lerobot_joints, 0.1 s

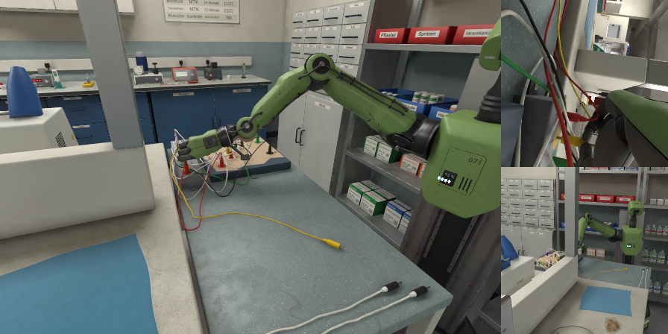R joints -41 136 85 -27 80, 669 -543 84, 44 -78 -44, 89 43 13, 0, tips 16 37 107, 19 53 108, 7 45 63, -10 43 56. Torso joints 466. Base. Camera 893 177 411, -50 -74 -45, -83 56 1
{"j1.pos": -41.4, "j2.pos": 136.4, "j3.pos": 84.7, "j4.pos": -26.8, "j5.pos": 79.8, "grip.pos": 0, "thumb_x.pos": 15.6, "thumb_y.pos": 37.5, "thumb_z.pos": 106.7, "index_x.pos": 19.2, "index_y.pos": 52.7, "index_z.pos": 108.4, "middle_x.pos": 6.6, "middle_y.pos": 45.1, "middle_z.pos": 62.6, "ring_x.pos": -9.8, "ring_y.pos": 42.7, "ring_z.pos": 55.5, "t1.pos": 466.1, "forward.pos": 0.0, "left.pos": 0.0, "turn_left.pos": 0.0}

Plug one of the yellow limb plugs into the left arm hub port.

{"j1.pos": -41.3, "j2.pos": 136.2, "j3.pos": 84.9, "j4.pos": -26.8, "j5.pos": 79.6, "grip.pos": 0, "thumb_x.pos": 19.2, "thumb_y.pos": 51.9, "thumb_z.pos": 98.0, "index_x.pos": 21.7, "index_y.pos": 39.1, "index_z.pos": 99.2, "middle_x.pos": 6.6, "middle_y.pos": 45.2, "middle_z.pos": 62.6, "ring_x.pos": -9.8, "ring_y.pos": 42.8, "ring_z.pos": 55.5, "t1.pos": 466.0, "forward.pos": 0.0, "left.pos": 0.0, "turn_left.pos": 0.0}
